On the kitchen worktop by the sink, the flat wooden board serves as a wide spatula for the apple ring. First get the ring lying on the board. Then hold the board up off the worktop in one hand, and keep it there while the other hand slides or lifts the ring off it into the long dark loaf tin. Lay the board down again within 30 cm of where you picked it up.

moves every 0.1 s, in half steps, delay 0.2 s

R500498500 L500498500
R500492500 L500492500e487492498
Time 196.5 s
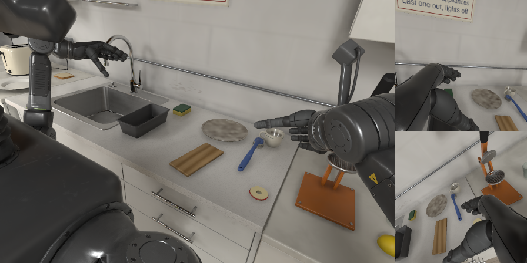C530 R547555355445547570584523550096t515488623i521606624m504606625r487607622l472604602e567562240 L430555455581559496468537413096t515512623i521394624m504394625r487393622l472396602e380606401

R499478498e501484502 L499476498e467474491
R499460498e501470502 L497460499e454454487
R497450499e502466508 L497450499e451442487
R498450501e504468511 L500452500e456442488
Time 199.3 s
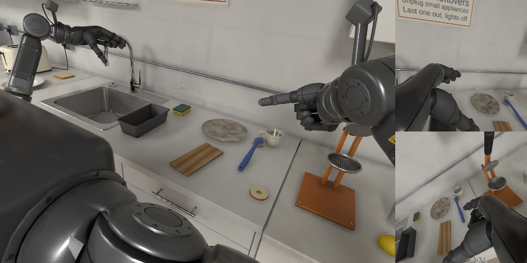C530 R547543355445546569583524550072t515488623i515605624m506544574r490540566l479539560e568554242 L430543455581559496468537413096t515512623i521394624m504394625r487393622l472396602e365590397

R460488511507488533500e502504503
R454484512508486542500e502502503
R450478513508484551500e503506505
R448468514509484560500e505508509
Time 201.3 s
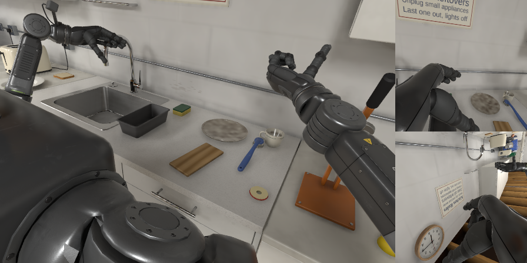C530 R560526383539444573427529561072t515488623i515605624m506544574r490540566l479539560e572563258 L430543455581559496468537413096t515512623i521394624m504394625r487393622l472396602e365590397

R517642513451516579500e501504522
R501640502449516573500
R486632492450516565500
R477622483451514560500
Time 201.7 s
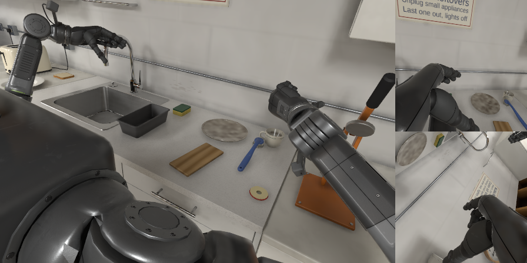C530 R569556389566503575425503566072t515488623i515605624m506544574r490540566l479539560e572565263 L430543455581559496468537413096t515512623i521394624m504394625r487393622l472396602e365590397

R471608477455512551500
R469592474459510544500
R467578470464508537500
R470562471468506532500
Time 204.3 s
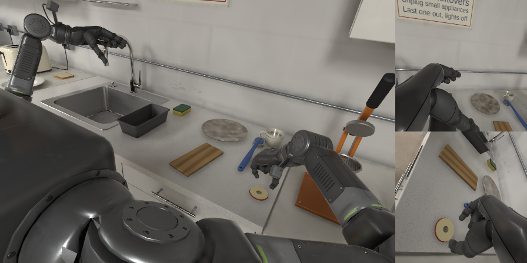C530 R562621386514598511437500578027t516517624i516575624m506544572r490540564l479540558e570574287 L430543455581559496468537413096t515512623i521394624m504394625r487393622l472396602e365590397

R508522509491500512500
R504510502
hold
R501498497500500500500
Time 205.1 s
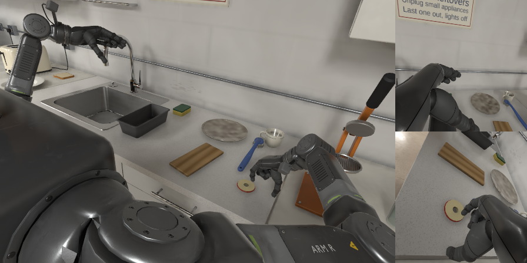C530 R564629390500600500437500578047t515504624i515590624m506544574r490541566l479539559e566577298 L430543455581559496468537413096t515512623i521394624m504394625r487393622l472396602e365590397

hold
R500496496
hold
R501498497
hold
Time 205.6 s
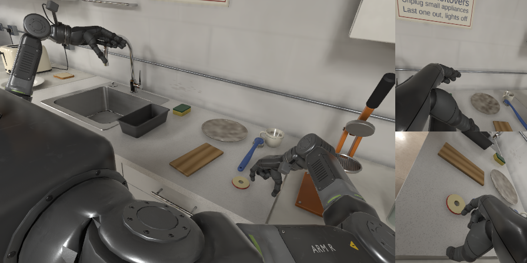C530 R564629390500600500437500578047t515504624i515590624m506544574r490541566l479539559e566577298 L430543455581559496468537413096t515512623i521394624m504394625r487393622l472396602e365590397

hold
R493498504
R482500513
R464502525
R450504538e487500533
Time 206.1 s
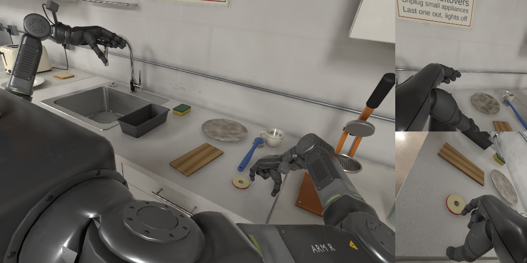C530 R563629391500600500437500578047t515504624i515590624m506544574r490541566l479539559e566577298 L430543455581559496468537413096t515512623i521394624m504394625r487393622l472396602e365590397

R441506545e483500542
R441504545
R454504533
R472500520
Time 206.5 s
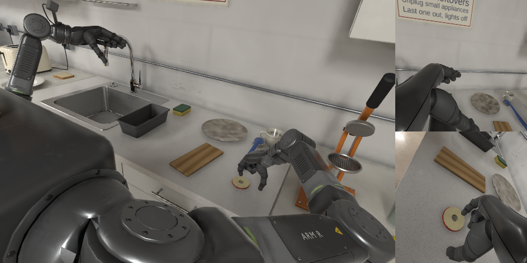C530 R553630399500600500437500578047t515504624i515590624m506544574r490541566l479539559e564578304 L430543455581559496468537413096t515512623i521394624m504394625r487393622l472396602e365590397

R488500507
hold
hold
hold
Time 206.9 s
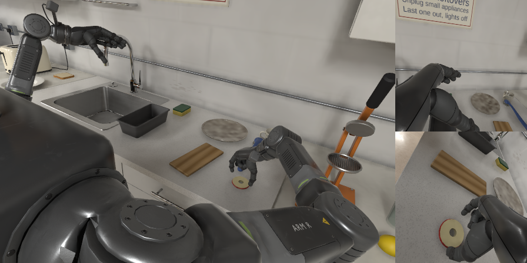C530 R548631403500600500437500578047t515504624i515590624m506544574r490541566l479539559e561579309 L430543455581559496468537413096t515512623i521394624m504394625r487393622l472396602e365590397

hold
R504506495
R506514494
R504520495
R501522497
R501524497
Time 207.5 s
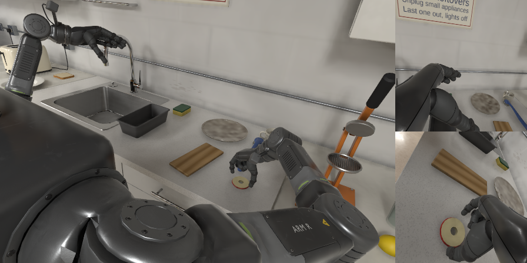C530 R548632402500600500437500578047t515504624i515590624m506544574r490541566l479539559e561579309 L430543456581559496468537413096t515512623i521394624m504394625r487393622l472396602e365590397

R501520497
R501512497t499500500
hold
hold
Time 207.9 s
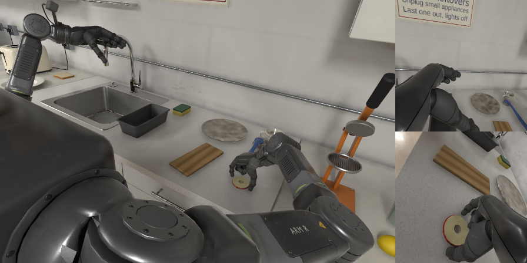C530 R549636403500600500437500578048t516504624i515589624m506544574r490541566l479539559e560581309 L430543455581559496468537413096t515512623i521394624m504394625r487393622l472396602e365590397

hold
R501508495
R501506493t499502499i500498496
R499510494t499505493i500495492
R500518496t500505493
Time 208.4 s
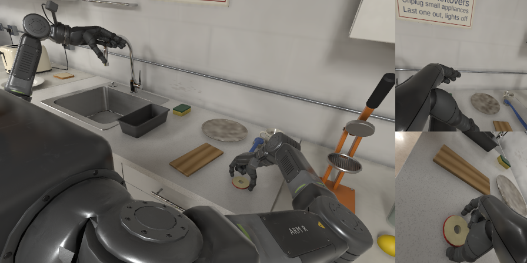C530 R548636403500600500437500578048t515503624i515589624m506544574r490541566l479539559e560581309 L430543455581559496468537413096t515512623i521394624m504394625r487393622l472396602e365590397

R498522497t500505493i500496492
R498520497t500507491i500496493
R496518498t501508491i501496492
R497516499t502507492i501496494
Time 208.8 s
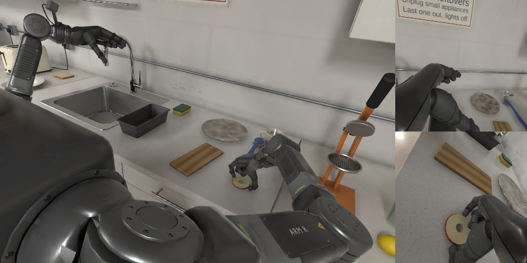C530 R549638402501600500437501578042t515507617i515583616m506544574r490541566l479539559e560582309 L430543455581559496468537413096t515512623i521394624m504394625r487393622l472396602e365590397

Rt500503501i500497502
R498502497t499503503i500494503m500500497r500500497l500500498
R498494497l501500497
R501490495m500500497
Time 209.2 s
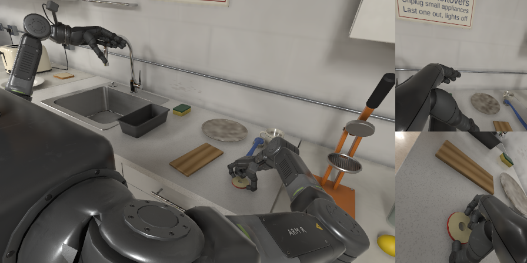C530 R549640402500600500437500578035t516513608i515582609m506544574r490541566l479539559e559583309 L430543456581559496468537413096t515512623i521394624m504394625r487393622l472396602e365590397

R502474496i501495500m500500497r500500497l501501498
R501454497m500500497l500500498
R499444498e512472498 L500496496
R500446496t500505499i500495499m500500497r500500497l500500498
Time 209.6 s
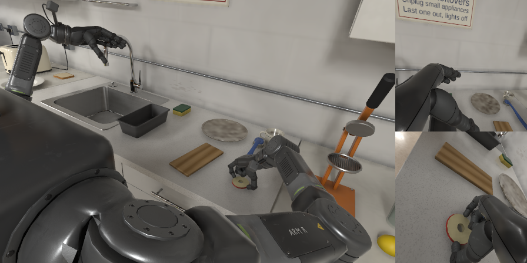C530 R549637402500600500437500578035t514512612i515580612m506544571r490540563l479539556e560582309 L430543456581559496468537413096t515512623i521394624m504394625r487393622l472396602e365590397

R500458496
R499470498
Rm500501498r499501498l500501498
Rt501502499i500499499m500501498
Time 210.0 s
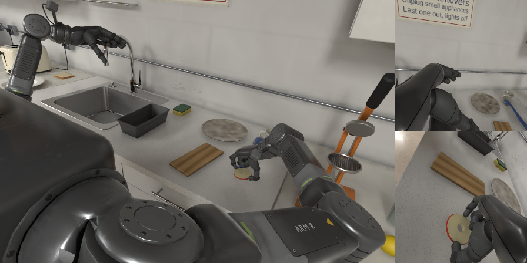C530 R548628402500600500437500578034t514513612i515580612m507544567r491540560l479540554e562577308 L430543455581559496468537413096t515512623i521394624m504394625r487393622l472396602e365590397

R501498497l500501499
Rt501500496i500501497m500499509r500499508l500498507
Rt501500496i500500497
Rt500498498i500502499m500500506r500499505l500499504
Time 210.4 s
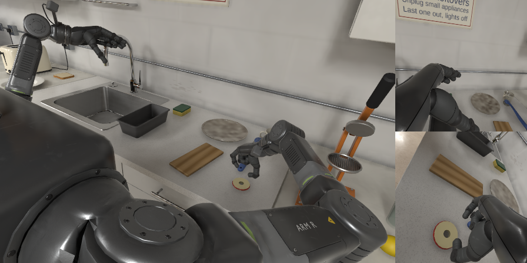C530 R548626402500600500437500578028t515517610i516575611m507545565r490541558l478541552e562576308 L430543456581559496468537413096t515512623i521394624m504394625r487393622l472396602e365590397

R501504497t499491509i499511511m500500503r500500502l501500502
R501512497t499488516i499514516
R501518497t502489514
R499520498t500495507
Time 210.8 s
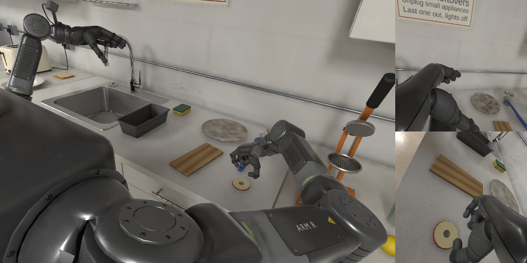C530 R548626402500600500437500578031t516515609i515579612m507544573r490540565l478539558e562577308 L430543456581559496468537413096t515512623i521394624m504394625r487393622l472396602e365590397

R499516498
Rt499499501
hold
hold
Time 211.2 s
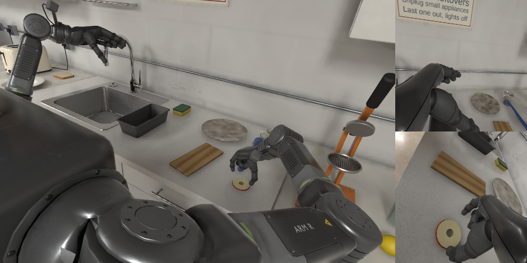C530 R548630402500600500437500578047t516505623i515590624m507543575r490540566l479539559e562578308 L430543456581559496468537413096t515512623i521394624m504394625r487393622l472396602e365590397

hold
R503504489
R502510483
R502520483
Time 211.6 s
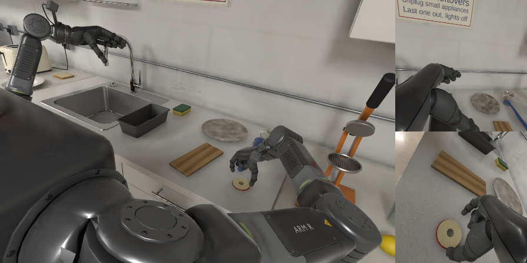C530 R548630402500600500437500578048t515504624i515590624m507543575r490540566l479539559e562579308 L430543456581559496468537413096t515512623i521394624m504394625r487393622l472396602e365590397

R500524491
R501526495
R499520498
R499512498
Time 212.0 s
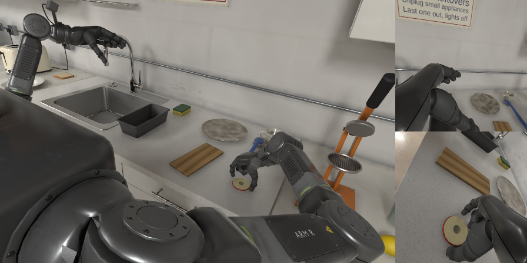C530 R548635400500600500437500578048t515504624i515590624m507543575r490540566l479539559e562580306 L430543455581559496468537413096t515512623i521394624m504394625r487393622l472396602e365590397

hold
hold
Rt500502500
hold
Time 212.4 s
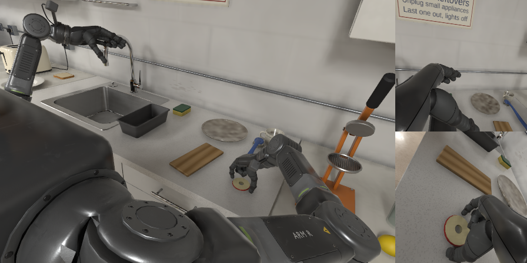C530 R548636400500600500437500578049t515502624i515590624m507543575r490540566l479539559e561581307 L430543455581559496468537413096t515512623i521394624m504394625r487393622l472396602e365590397

R501506497
R501504497i500500501
R501508497t500505496i500495492
R501514497t499506493
R498520497i500496492
R496522498t499505492i500496492
R496520498t500507491i500495493
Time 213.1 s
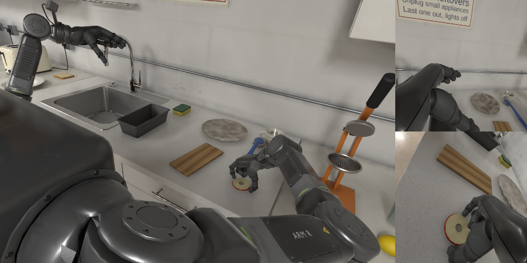C530 R549637400500600500437500578042t515507619i515584617m507543575r490540566l479539559e561581307 L430543455581559496468537413096t515512623i521394624m504394625r487393622l472396602e365590397

R496518498t501507492i501495493
Rt501503499i500499501
R499506498t500503502i500495502m500500498r500500499l500501499
R498502497t500504502i501494502m500500497r500500497l500500497
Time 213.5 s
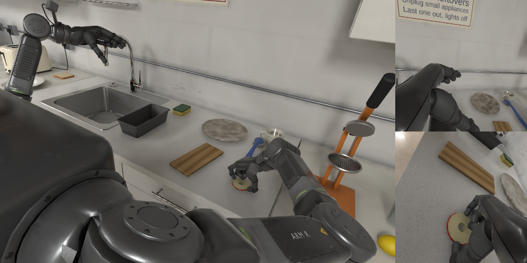C530 R549639400501600500437501578035t515512609i515582609m507543575r490540566l479539559e561583307 L430543455581559496468537413096t515512623i521394624m504394625r487393622l472396602e365590397

R500496496i501494499m500500497
R501482495t500506500m500500497r500500497l501500497
R501464497m500500497r500500497l501501498e510480497
R501448497
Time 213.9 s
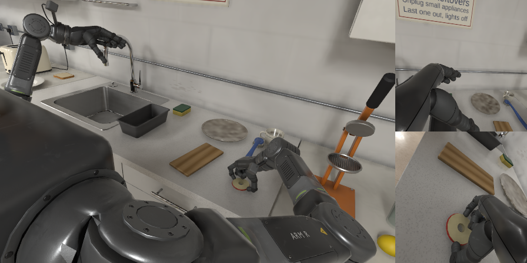C530 R548639400500600500437500578035t515512611i516580611m507543572r490540563l479539557e561583307 L430543456581559496468537413096t515512623i521394624m504394625r487393622l472396602e365590397

R500444496m500500497r500500497l500500498 L499496494
R500452496
R499464498m500500497r500501498l500501498
R500478500
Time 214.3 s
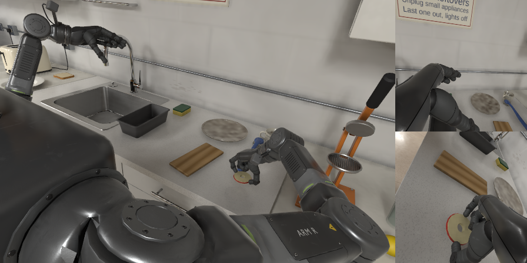C530 R548629400500600500437500578035t515512611i516580611m507543568r490540560l479540554e563579306 L430543455581559496468537413096t515512623i521394624m504394625r487393622l472396602e365590397

hold
R501496497m500501498r500501499l500501499
hold
hold
R493498504r499501499
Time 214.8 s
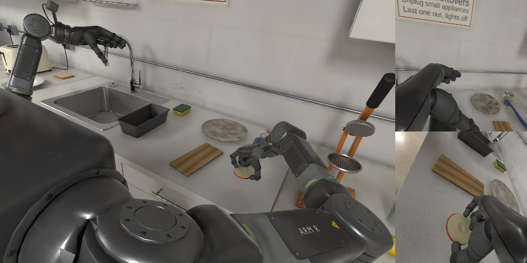C530 R548626400500600500437500578035t515512611i516580611m507544566r490541559l479541553e563577306 L430543456581559496468537413096t515512623i521394624m504394625r487393622l472396602e365590397

R484498516
R467496535
R453496550500502500500
R435496564
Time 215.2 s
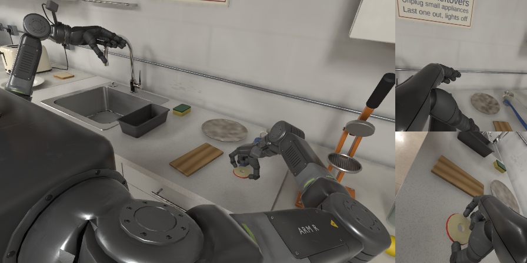C530 R547626402500600500437500578035t515512611i516580611m507544564r490542557l478542552e563577308 L430543455581559496468537413096t515512623i521394624m504394625r487393622l472396602e365590397

R427496574e453490575
R423494579
R424492580
R425494578502502499500
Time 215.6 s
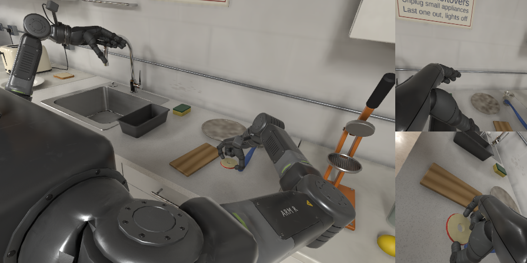C530 R536626414500600499438500578035t515512611i516580611m507544564r490542557l478542552e556576320 L430543456581559496468537413096t515512623i521394624m504394625r487393622l472396602e365590397

R428494576
R434500570
R446506558
R466514533
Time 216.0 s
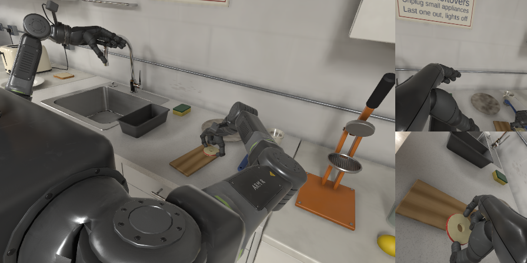C530 R520625431500600499438500579035t515512611i516580611m507544564r490542557l478542552e541574336 L430543456581559496468537413096t515512623i521394624m504394625r487393622l472396602e365590397

R487518510
R501514497
hold
hold
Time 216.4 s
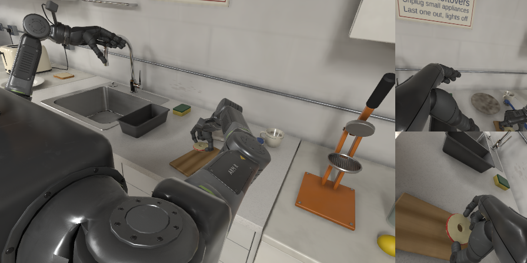C530 R513628439500600500439500579035t515512611i516580611m507544564r490542557l478542552e529573345 L430543456581559496468537413096t515512623i521394624m504394625r487393622l472396602e365590397

hold
hold
hold
hold
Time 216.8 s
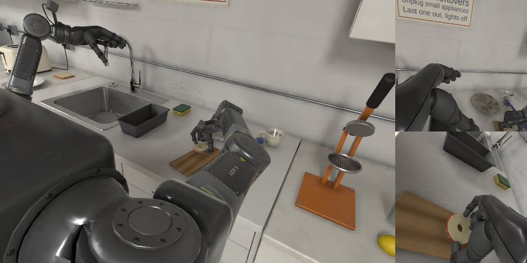C530 R513629439500600500439500579035t515512611i516580611m507544564r490542557l478542552e528573345 L430543455581559496468537413096t515512623i521394624m504394625r487393622l472396602e365590397

hold
hold
R500496496
hold
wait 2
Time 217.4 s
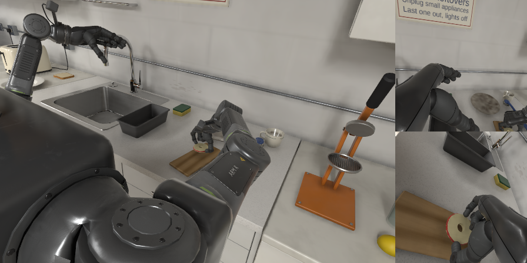C530 R513629439500600500438500579035t515512611i516580611m507544564r490542557l478542552e528573344 L430543456581559496468537413096t515512623i521394624m504394625r487393622l472396602e365590397

R505502493
R509508488
R507516489
R503522494
R501522497
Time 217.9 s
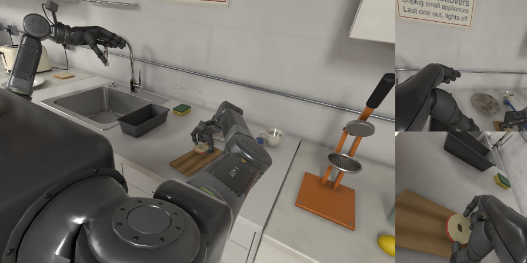C530 R513629438500600500439500579035t515512611i516580611m507544564r490542557l478542552e530574344 L430543456581559496468537413096t515512623i521394624m504394625r487393622l472396602e365590397

R501518497t501504500i500496499
Rt500501500i500499500
Rt500499501i500500501
Rt499499502i500501502
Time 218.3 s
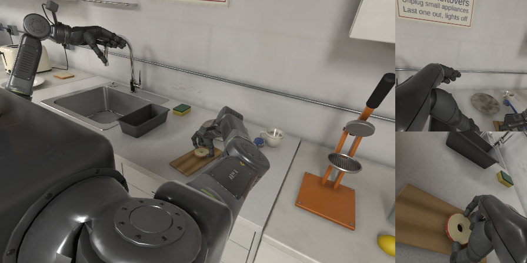C530 R514634438500600500438500579035t515512611i515580611m507544564r490542557l478542552e528576344 L430543456581559496468537413096t515512623i521394624m504394625r487393622l472396602e365590397

Rt500498504i500502504
Rt500498505i500502505
Rt500495508i500508512m500499504r500499504l500499502
Rt499491509i500508510m500500506l501497503
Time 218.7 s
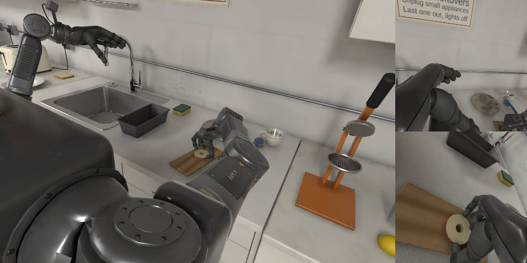C530 R514634438500600500439500579038t514511614i515582613m507544564r490542557l478542552e528576344 L430543456581559496468537413096t515512623i521394624m504394625r487393622l472396602e365590397

Rt501492507m500500506l501498504
Rt502495503i500511502m500500506r500500502l500499502
Rt501497501i500512500r500500502l500500502
R498510497497500499500t501498500i500512499r500500502l500500502
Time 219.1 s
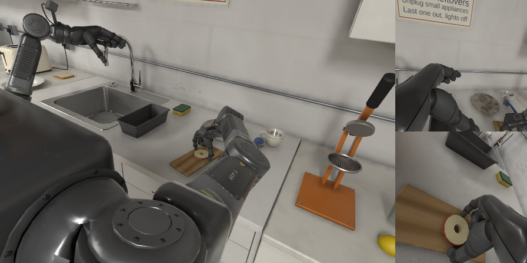C530 R514633438500600501439499579049t514502624i515587625m507544570r490541561l479539555e529576344 L430543455581559496468538413096t515512623i521394624m504394625r487393622l472396602e365590397

R498508497t501498500r500500502
Rt501500500r500499503l501500503
Rt500506501i500494502m500500499r500500501l501500501
Rt500508501i500490502m500500497r500500498l501501498
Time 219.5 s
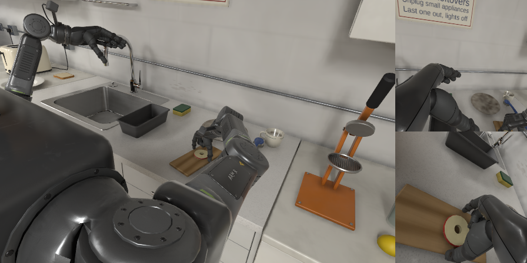C530 R514633438500600500439500579058t515498624i515599625m507544574r490541563l478539557e528576344 L430543456581559496468537413096t515512623i521394624m504394625r487393622l472396602e365590397

Rl501500497
R501504495m500500497r500500497
R501502495m500500497r500500497l500500498
R503500494m500500497l500500498
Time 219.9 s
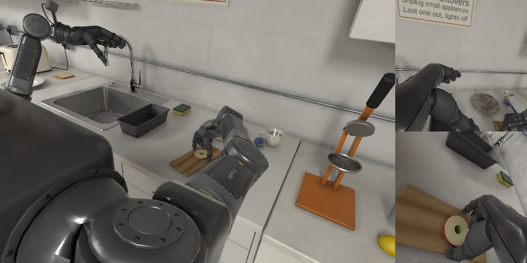C530 R514633438500600500438500579053t515502625i514595626m507544571r490541563l479540557e528575344 L430543455581559496468537413096t515512623i521394624m504394625r487393622l472396602e365590397

R501496495
R501494495m500500497r500501498l500501498
R500492496m500500497r500501498
R501486497t500502500i500498500r500501498
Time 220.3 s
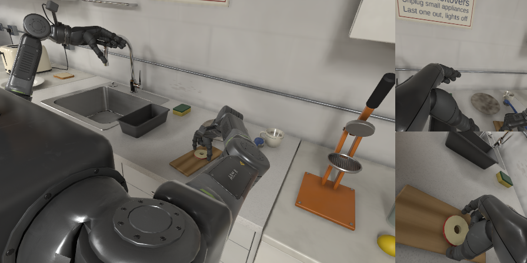C530 R514633438500600500439500579050t515503625i515593626m507544568r490540560l479539555e529575344 L430543456581559496468537413096t515512623i521394624m504394625r487393622l472396602e365590397

R500476496t500493499i500505498m500499508r500499506l500499505
R493468488501494502500m500499508e518486495
R488466479501486502500i500505499
R483472475503480501500m500501503l501499502
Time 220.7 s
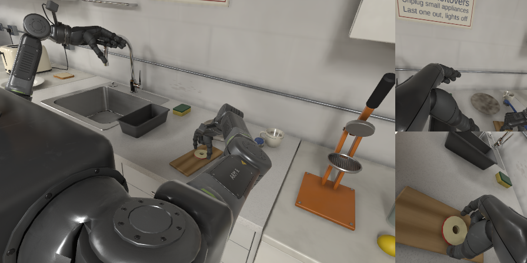C530 R514630438500600500439500579046t515505625i515590627m507543567r490541559l478540554e529575343 L430543456581559496468537413096t515512623i521394624m504394625r487393622l472396602e365590397

R481480474504478502500r500500502l501500501
R484488479502482503500l501500501
R491492484501488502500r500500501
hold
